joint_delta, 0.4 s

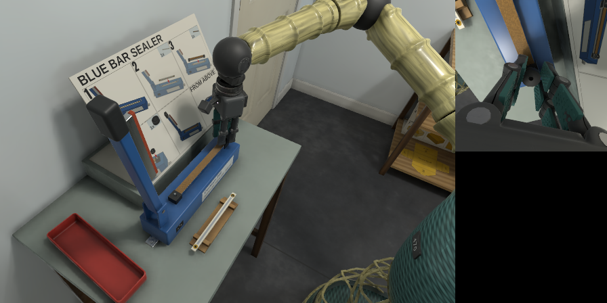R joints 114 39 74 106 -72 -84 -164, 712 -106 107, 0 0 -100, 74 -68 0, 23. Torso joints 459. Camera 503 452 657, 23 -66 -72, -91 -40 8

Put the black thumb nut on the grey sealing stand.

R506501501500509500515477
